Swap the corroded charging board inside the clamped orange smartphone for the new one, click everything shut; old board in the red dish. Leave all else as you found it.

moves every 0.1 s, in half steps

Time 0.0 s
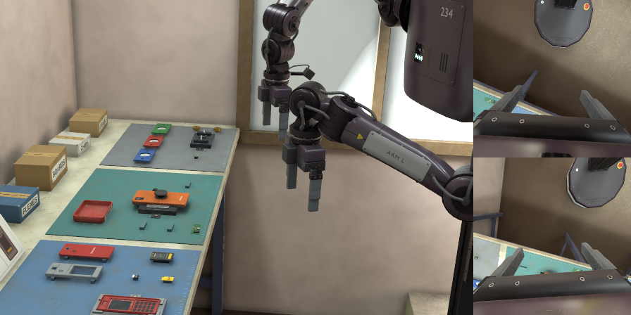C521 R527640676500600500530500404110e571517703 L537646581500600500530500404110e612622540

R504498498 L504498498
hold
R505502497
R511510495497500499500e503518512 L502500499
R516518492496500500500e509532518
R520528486493498499500e511542523
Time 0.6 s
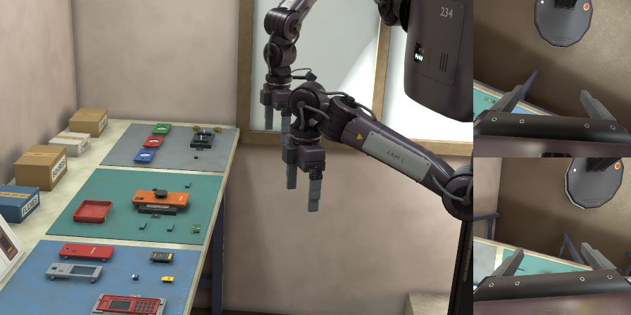C521 R529643674500600498530498405110e572520705 L537646581500600500530500404110e612622540

R525536479490496498500e509550523
R528542467490494498500e510562526
R530548452488490497500e508574525
R534552437487484495500e498580519
R539554424487478495500e490584511
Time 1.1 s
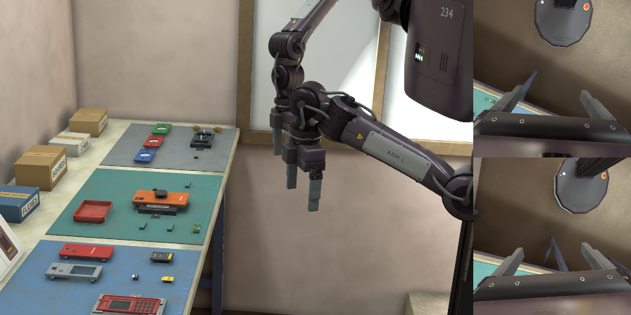C521 R537657662505599486539485409110e574538711 L537646581500600500530500405110e612622540

R540552408485472496500e482590504
R541548396486466498500e472594493
R542542389487460500500e462590481
R543534386489454501500e449582467
R540526388490448503500e440572458
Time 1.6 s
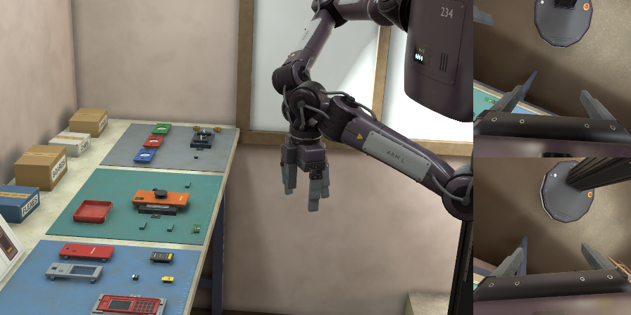C521 R547669632513596477570475433110e565562708 L537646581500600500530500404110e612622540

R539520397494444505500e433560448
R534516413498442510500e429546441
R527510427500440513500e431532433
R522508443502440514500e432516433
R514506460505442515500e436504431
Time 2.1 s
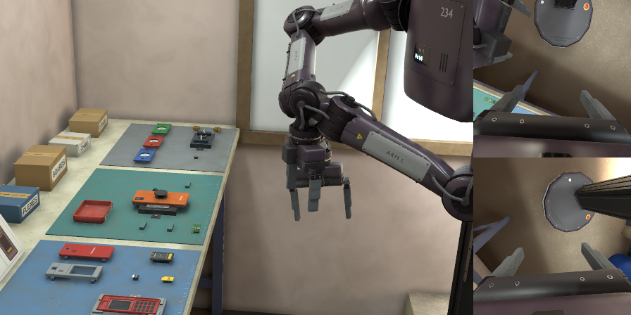C521 R554673612514598485597483482110e546573691 L537646580500600500530500405110e612622540

R505504473508446516500e444498434
R499502483508452516500e453492438
R493500490510458515500e458486445
R489500496510464515500e466486452
R488500499508472512500e475486461
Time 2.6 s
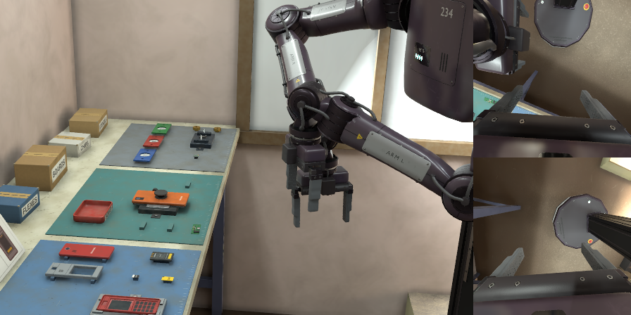C521 R552674609503600497597497522110e533571675 L537646580500600500530500405110e612622540

R489498501506480508500e483488473
R494498501503488505500e490490483
R500498500502496504500
hold
hold
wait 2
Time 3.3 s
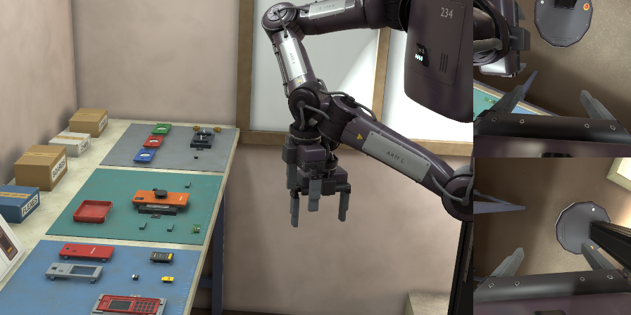C521 R551674609500600500596500530110e531569671 L537646581500600500530500405110e612622540

hold
R504498500
hold
R504500498
hold
hold
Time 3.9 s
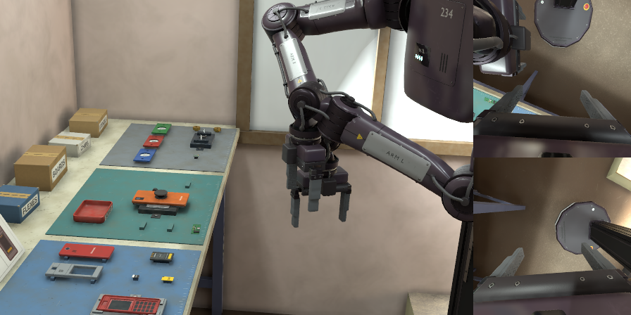C521 R551674609500600500596500529110e531569671 L537646581500600500530500405110e612622540

L503508496501508502460
L504522494501518506460
L504544489502532513460
L505562487503546516500
R504498498 L507572481504558518461
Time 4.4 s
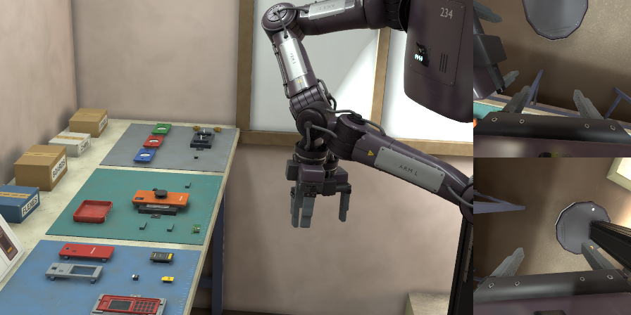C521 R551674609500600500596500529110e531569671 L537655579493600502506503400083e619624537

L507572477504564518500
L508560476502564513500
L512546474496564506500
L513532476493566499500
L513526476490566494500
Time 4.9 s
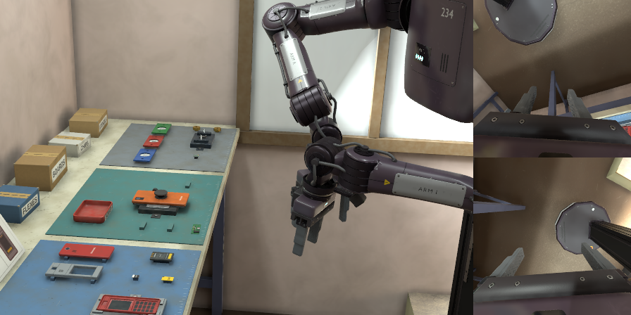C521 R551674609500600500596500529110e531569671 L539671572490599508441501419058e630625537

L513520476488566493500
L512518474488566493500
L512516474490560494500
L513512476492552493500
L511508481493538495500
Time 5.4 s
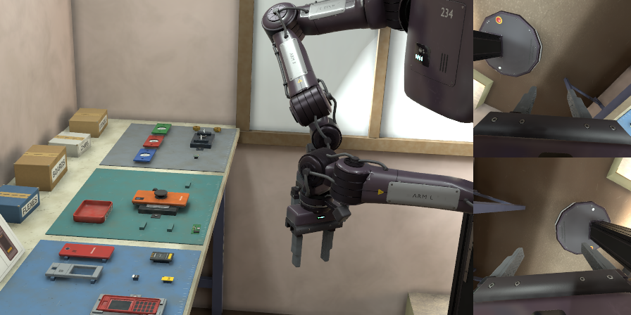C521 R551674609500600500596500529110e531569671 L542676565499600502407500463058e627625539

L507504488495524498500
hold
L501500497500502500500
hold
L502498499
hold
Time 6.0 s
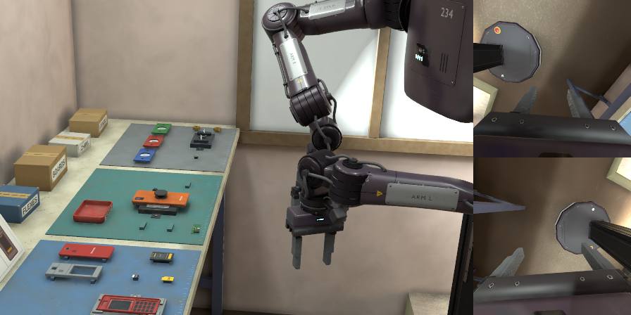C521 R551674609500600500596500529110e531569671 L542676564500600500404500470058e627625538

hold
L504498498
L505498497
hold
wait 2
B502499499
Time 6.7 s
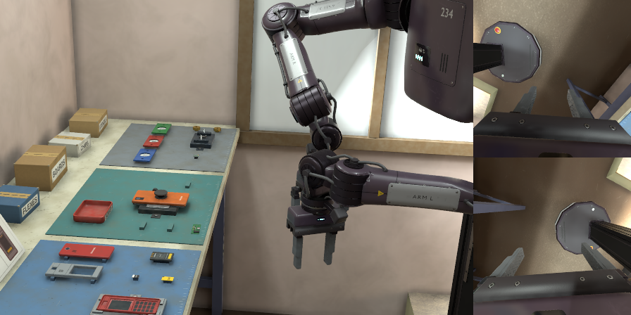C521 R551674609500600500596500529110e531569671 L543676564500600500405500470058e627625538

B506494495
B512487490
B519481486
B526475481
B532469476
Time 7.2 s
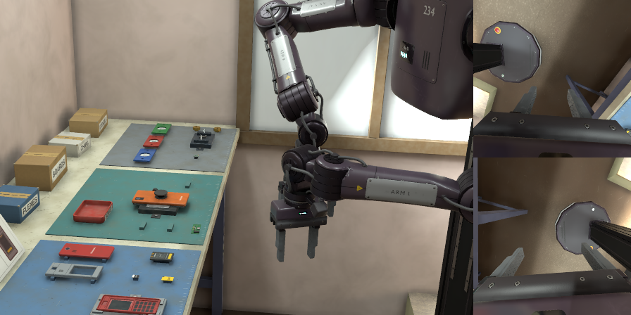C521 R542673617500600500597500525110e524569680 L532676573500600500403500474058e614625544

B536464473
L502498503 B540461470
R504498502 B543457467
B545454465
B546452464
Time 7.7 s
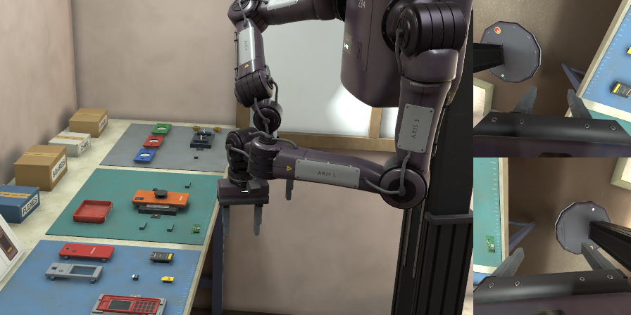C521 R518673643500600500599500514110e508569708 L502676600500600500401500486058e581625562

B547452463
B547452464
B547453465
B545456466
B541459468
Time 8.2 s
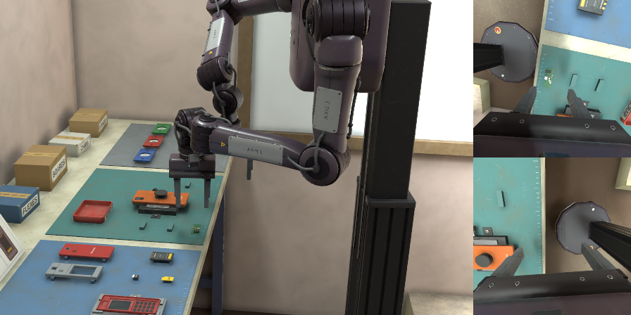C521 R494674677500600500600500500110e493569742 L473676637500600500400500500058e546625587

B537462471
B533467474
B528472478
B523478483
B517484488
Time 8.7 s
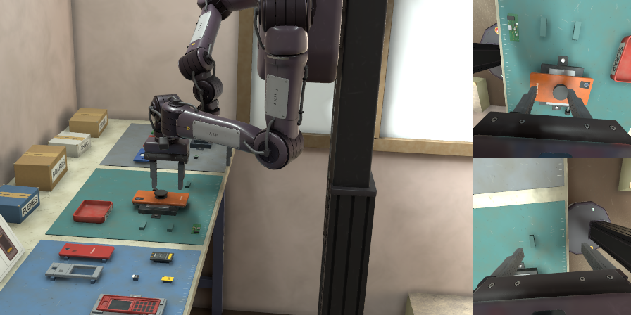C521 R481674701500600500600500490110e486569766 L456676663500600500400500509058e525625607

B510491492
hold
hold
hold
hold
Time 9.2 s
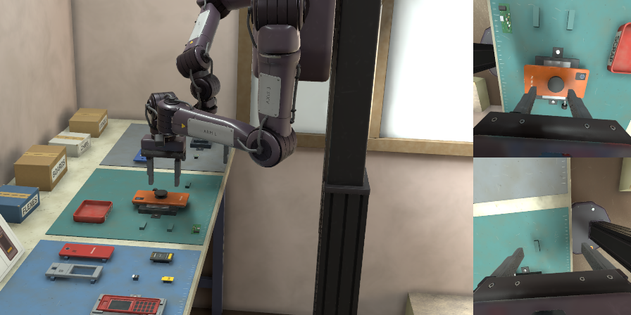C521 R480673704500600500599500489110e485569769 L455676666500600500401500511058e522625609

hold
hold
hold
hold
hold
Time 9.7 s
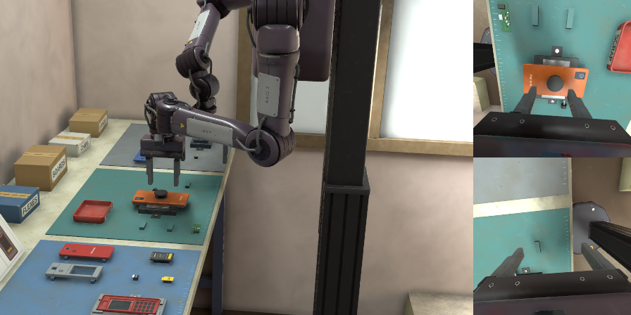C521 R479674704500600500599500489110e485569770 L454676667500600500401500511058e521625610

hold
E503500
E521500
E551500
E583500
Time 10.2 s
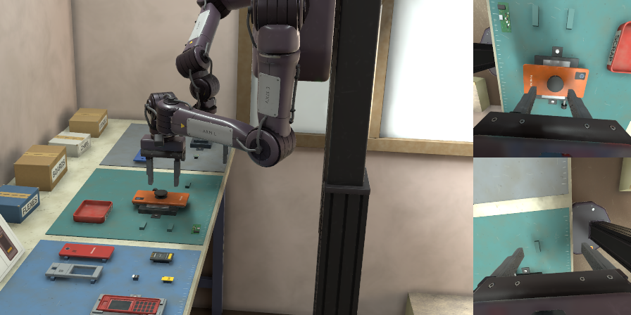C521 R479674704500600500599500489110e485569770 L454676667500600500401500511058e521625610

E604500
E606500
E588500
E555500
hold
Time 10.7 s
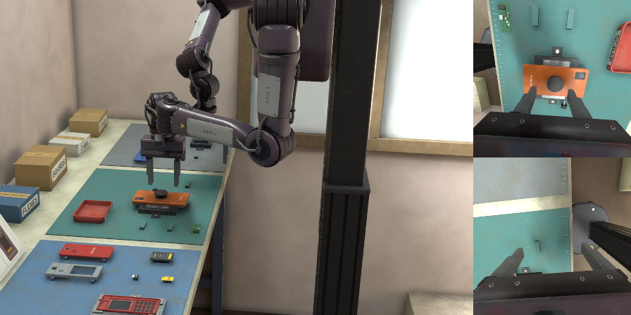C521 R479674704500600500599500489110e485569770 L454676667500600500401500511058e521625610

hold
hold
hold
hold
hold
L499506496
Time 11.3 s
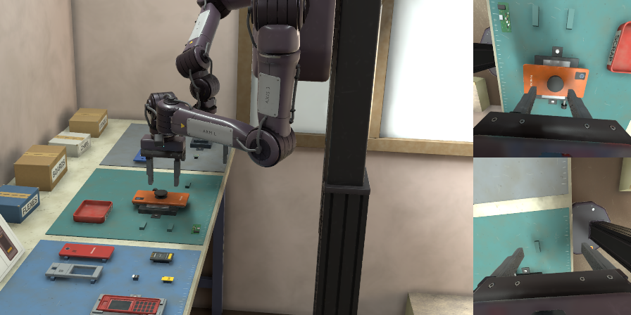C521 R480674704500600500599500489110e485569770 L454676667500600500401500511058e521625610

L499512494
L496522493500498500500
L494528491
L496524491
L499516494500498500460
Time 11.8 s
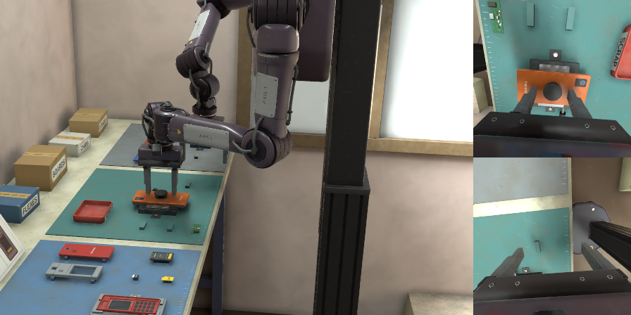C521 R479674704500600500599500489110e485569770 L453683665500600500400500509058e519625607

L499510496500498502460
L501504498500500502460
hold
L502498500502500500460
L501500498502500500464
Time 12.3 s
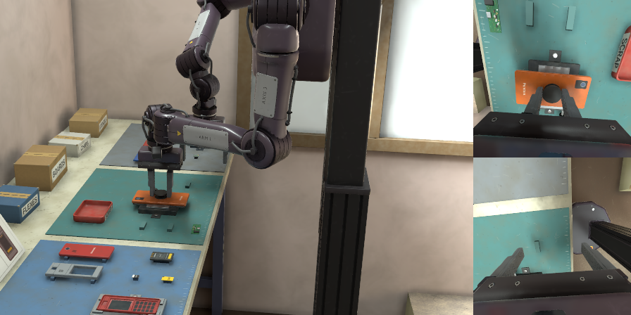C521 R480674704500600500599500489110e485569770 L453684665500600500400500509035e519625606

L501500498500500500500
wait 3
R501498498500500500460 L501492498
R501498498500500500460 L501484498
R501498498500500500460 L501474489
R501500498 L502468475
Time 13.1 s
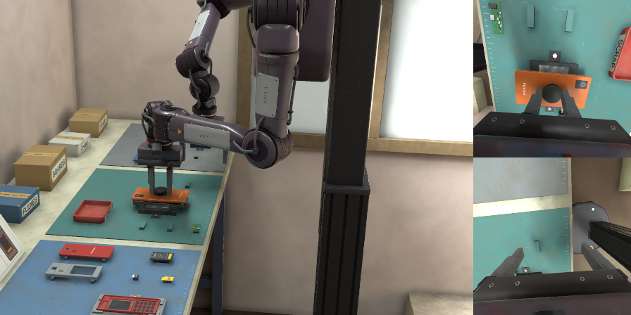C521 R479673704500600500599500489110e485569770 L452681664500600500400500509035e520625607

R499500488 L501480444
R495502472500500500460 L498494418
R486504450500500500460 L498502402
R478506429500500500460 L497504398
R475508416502498501466 L496510402
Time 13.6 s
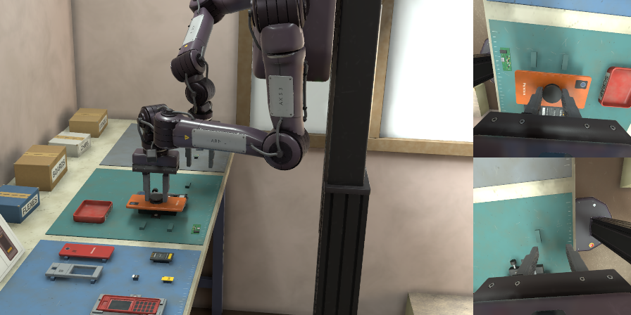C521 R476675694500600500599500489044e479573761 L452679643500600501400500509035e531624605

R473508408e447520412 L498518416
R473510406500498500500 L500532449
R471510406 L501542479
R477512415 L501534496
R480514429 L502522501
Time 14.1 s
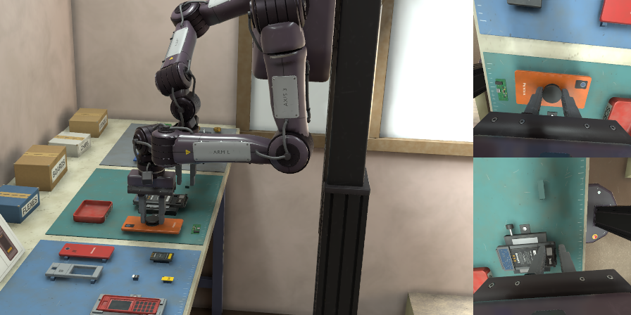C521 R468678669500600501600500490024e468579737 L451687630500600500400500509035e532624599

R487518456
R496520483 L502500501
hold
R500502502
hold
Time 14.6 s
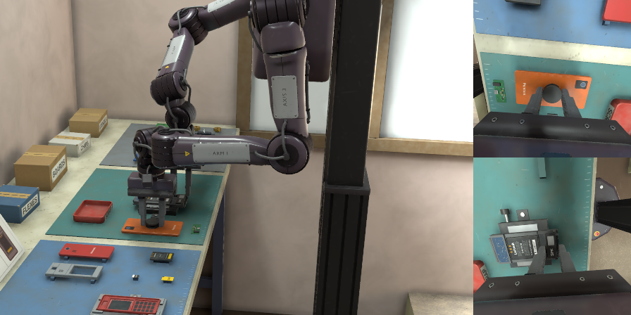C521 R466682663500600500600500491024e468582730 L451688630500600500400500509035e531624598

hold
hold
hold
R503500503
hold
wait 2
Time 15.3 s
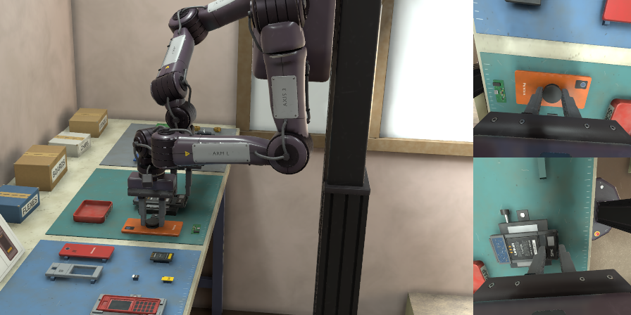C521 R466682664500600500600500491024e468582730 L451688630500600500400500509035e531624598

R500508502 L502500501500500500518
R499516502 L502498501
R500514502
R502510500
R502506500
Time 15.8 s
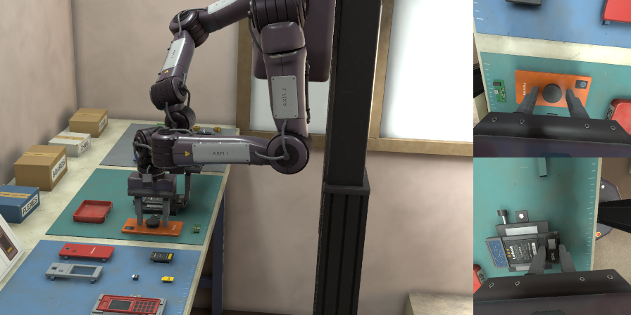C521 R466685664500600500600500490024e468583730 L451688630500600500400500509053e532624598

hold
hold
R502498500500500500475
hold
hold
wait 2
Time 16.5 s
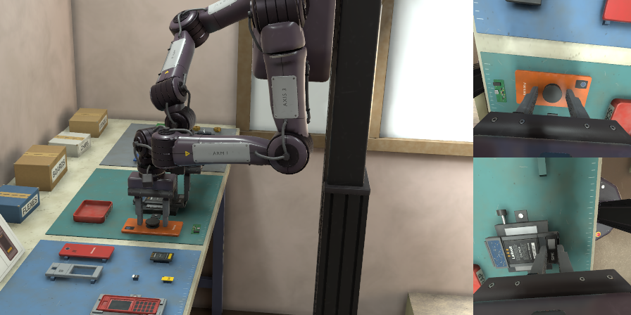C521 R466685664500600500600500491019e468583730 L451688630500600500400500509053e532624598

hold
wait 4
L501500504
hold
hold
hold
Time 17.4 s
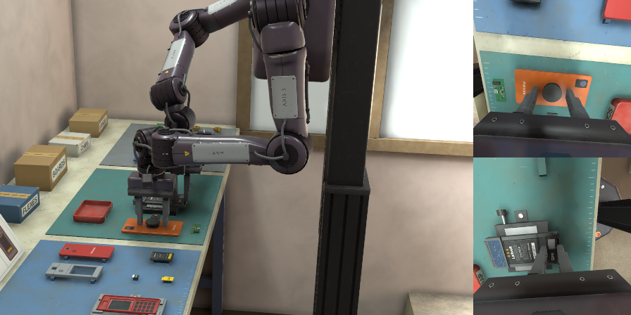C521 R466685664500600500600500491019e468583730 L451688631500600500400500509053e531624598

R500492502 L502486500
R501482504 L502472501
R506470515 L505454505
R512466532e496476536 L513442509
R520478563e507476562 L532456531
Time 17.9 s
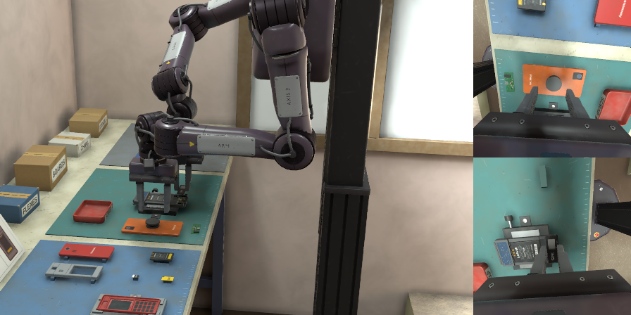C521 R467679668500600500600500491019e468580734 L453678632500600500400500509053e535624605

R529494592e523482585 L549482550
R532500603e534480597 L556496558
R532500603e540476595 L553500565500500500460
R530500596e546478587 L542504572
R525500584500500500500e548478577 L530508579
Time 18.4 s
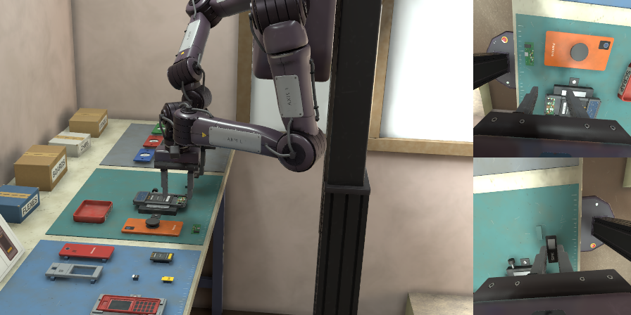C521 R475679696500600500600500490019e478574759 L466677651500600500400500509051e538623600

R519500561e536480553 L518512580
R511500536 L509514572
R506500517 L505518544
L502520516
L502512501
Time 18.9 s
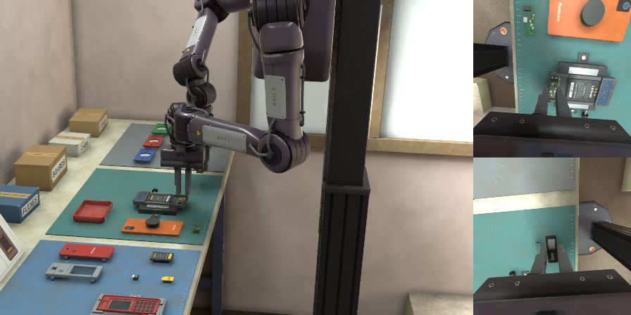C521 R477679703500600500600500490019e484571767 L468682664500600499400500509013e528625600

hold
hold
hold
hold
hold
L501500498
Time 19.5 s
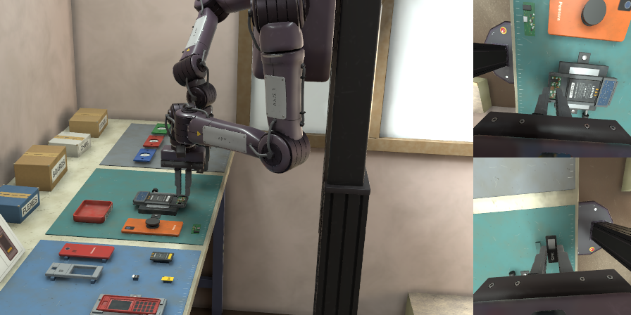C521 R477679703500600500600500491019e484571767 L468682664500600500400500509013e528625600

R501498496 L501500496
hold
hold
hold
L502508500
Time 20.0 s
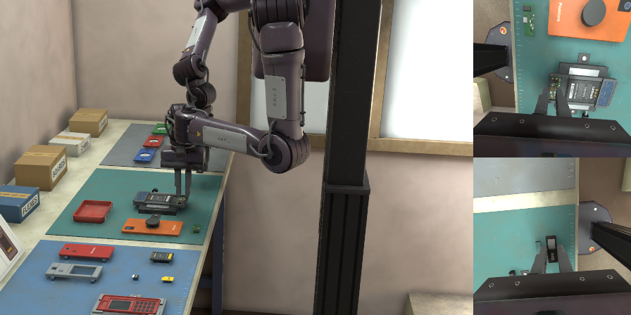C521 R477679703500600500600500490019e483572767 L468683663500600500400500509013e528625600

L502518500
L501518498
L501512498
hold
L502500500500502500500
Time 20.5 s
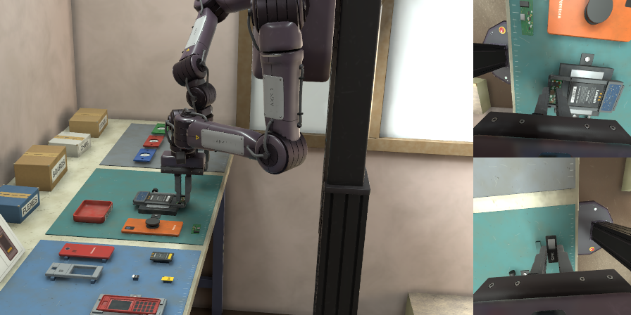C521 R477679703500600500600500490019e483572767 L468686663500600500400500509013e527625598

L502500500500502500488
hold
hold
L501498498
hold
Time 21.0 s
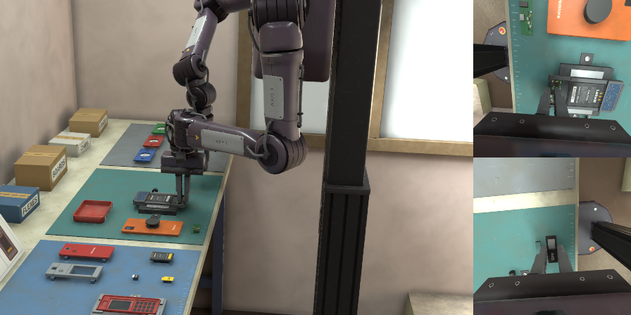C521 R477679703500600500600500490019e483571767 L468686663500600500400500510007e526625598

hold
hold
hold
L502492500
L500482498
L491472496
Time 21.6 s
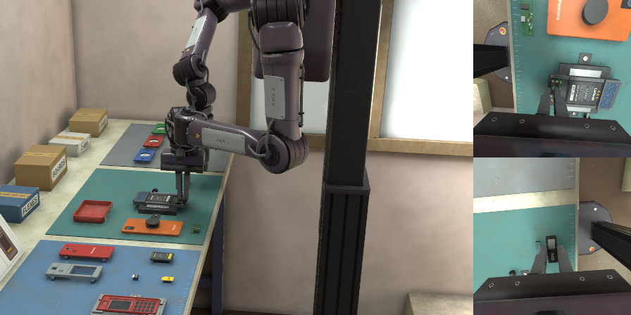C521 R477679703500600500600500490019e483571767 L467684663500600500400500510006e527625599

L475466492
L446476482
L420490475
L406498472
L404500470
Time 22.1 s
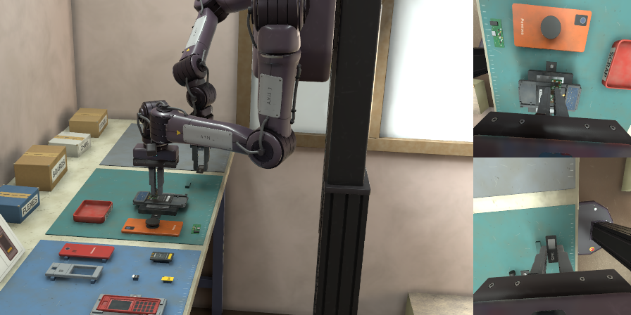C521 R477679703500600500600500490019e483572767 L448680658501600500400501510006e522625608

L404498470
L406498470500498502500
L406498472
L406498472
L413498474
